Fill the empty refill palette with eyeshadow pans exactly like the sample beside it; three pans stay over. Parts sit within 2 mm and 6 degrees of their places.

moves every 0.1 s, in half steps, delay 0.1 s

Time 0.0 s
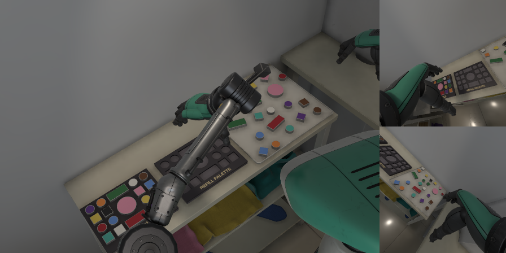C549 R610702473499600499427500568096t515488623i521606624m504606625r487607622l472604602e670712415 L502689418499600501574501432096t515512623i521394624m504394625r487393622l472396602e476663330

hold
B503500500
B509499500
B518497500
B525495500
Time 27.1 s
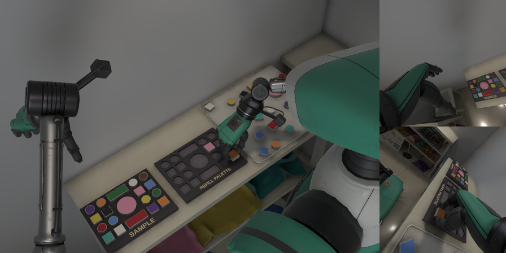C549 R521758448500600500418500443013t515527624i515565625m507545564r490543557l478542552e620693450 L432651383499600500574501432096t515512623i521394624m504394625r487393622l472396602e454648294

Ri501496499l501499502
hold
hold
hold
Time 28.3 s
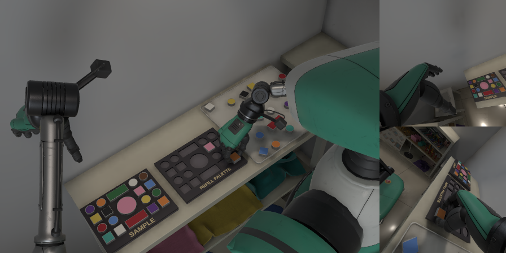C549 R522761449499600500418500442013t515527624i515565625m507544566r490542559l479541554e620694449 L432651383499600500574501432096t515512623i521394624m504394625r487393622l472396602e454648294

Rt501506499i500495499
Rt502507499i501493499m500501499r500500499l500500499
Rt502509498i501492498m500501498r500501498l500501498
Rt501510498i501491497
Rt501511498i501490497m500500498r500501498
hold
Rt501510498l500500499
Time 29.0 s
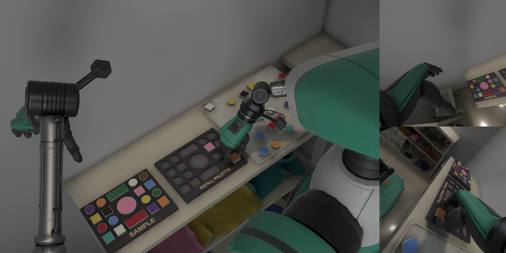C549 R522761449500600500418500442012t515528624i515565625m507545564r490543557l478542552e620694449 L432651383499600500574501432096t515512623i521394624m504394625r487393622l472396602e454648294

R502492500
R502482499
R500482500t501508498i501492498
Rt501505499i501495499
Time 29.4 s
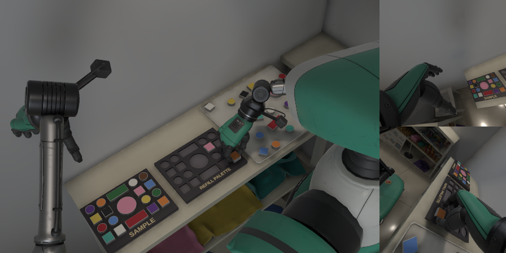C549 R522759449500600500418500442012t515528624i515565625m507545563r490543556l478541551e621693450 L432651383499600500574501432096t515512623i521394624m504394625r487393622l472396602e454648294

Rt501503499i501496499m500500501r500500501l501500501
Rm500500502r500499502l501499502
Rt500504499m500500503
Rr500499502l500499502
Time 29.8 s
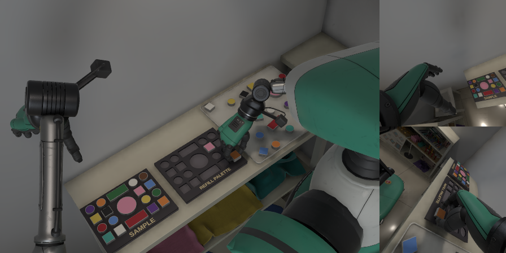C549 R522758449500600500418500442013t516527624i515565625m507544565r490542558l479541552e621693450 L432651383499600500574501432096t515512623i521394624m504394625r487393622l472396602e454648294

hold
hold
R500496500
R500492502
R496490507
